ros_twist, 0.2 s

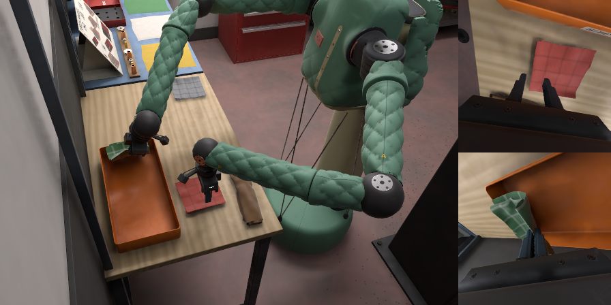R 939 123 960, 28 -38 -88, 11 93 -36, 4. L 728 368 932, 0 -1 -100, 0 -100 1, 34. Base. Camera 966 1176 2011, -25 -65 -72, -95 31 5

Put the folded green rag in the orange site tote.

right_twist: {linear: {x: -0.001, y: 0.041, z: -0.021}, angular: {x: -0.10, y: 0.00, z: 0.00}}
right_gripper: {position: 0.000}
left_twist: {linear: {x: 0.000, y: 0.000, z: 0.000}, angular: {x: 0.00, y: 0.00, z: 0.00}}
left_gripper: {position: 0.034}
cmd_vel: {linear: {x: 0.000, y: 0.000}, angular: {z: 0.00}}
